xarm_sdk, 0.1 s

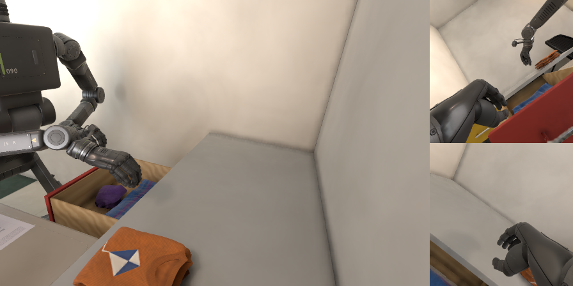R 641 -100 893, 39 20 -90, 88 20 43, 28, tips 15 25 124, 21 68 125, 4 68 125, -12 69 121, -28 71 109. L 267 115 816, 79 -7 -61, -61 5 -79, 6, tips 15 -37 125, 21 -57 125, 4 -58 125, -13 -58 122, -27 -60 109. Base. Camera 1074 -576 1304, -32 86 -40, 92 38 9
right.set_servo_cartesian([640.6, -99.8, 893.1, 154.5, -5.5, 105.7])
right.set_gripper_position(250)
right.move_thumb(14.8, 25.1, 124.5)
right.move_index(21.2, 68.2, 125.4)
right.move_middle(4.0, 68.4, 125.3)
right.move_ring(-12.3, 68.6, 121.3)
right.move_little(-27.6, 70.9, 109.3)
left.set_servo_cartesian([266.5, 114.8, 815.5, -127.9, -0.1, -95.1])
left.set_gripper_position(53)
left.move_thumb(15.4, -36.5, 124.5)
left.move_index(21.0, -57.5, 125.4)
left.move_middle(3.9, -57.6, 125.1)
left.move_ring(-12.6, -57.8, 121.7)
left.move_little(-27.1, -59.6, 109.3)
base.move(0.0, 0.0, 0.0)

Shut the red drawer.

right.set_servo_cartesian([640.7, -100.0, 893.0, 154.6, -5.5, 105.6])
right.set_gripper_position(249)
right.move_thumb(14.7, 25.2, 124.5)
right.move_middle(3.9, 68.3, 125.4)
right.move_ring(-12.4, 68.6, 121.3)
right.move_little(-27.6, 70.7, 109.3)
left.set_servo_cartesian([266.5, 113.2, 805.1, -127.4, 0.0, -94.1])
left.set_gripper_position(56)
left.move_thumb(15.5, -35.9, 124.5)
left.move_index(21.0, -57.1, 125.7)
left.move_middle(3.8, -58.3, 125.2)
left.move_little(-27.2, -59.5, 109.3)
base.move(0.2, 0.0, 0.0)
